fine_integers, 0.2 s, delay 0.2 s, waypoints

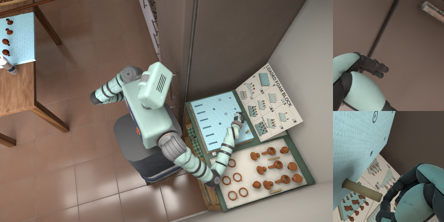R 575 -189 942, 87 -11 -47, 17 98 8, 0, tips 15 33 91, 16 43 92, 6 37 62. L 83 384 692, 17 29 -94, -98 8 -16, 81, tips 13 10 103, 18 -89 104, 3 -90 105. Base. Camera -73 -481 2216, 15 39 -91, 90 -43 -3
57514,-18940,94231,2235,20509,-192,0,1473,3262,9095,1595,4308,9152,560,3671,6188,8281,38391,69226,-19342,20375,1302,8060,1279,1034,10331,1776,-8902,10426,343,-8954,10524,0,0,0

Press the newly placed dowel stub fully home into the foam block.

57611,-18926,92797,2235,20513,-194,0,1590,4344,8428,1838,3299,8460,560,3671,5939,8234,38354,69272,-19340,20374,1308,8060,1276,1031,10332,1781,-8902,10426,341,-8951,10525,87,0,-4
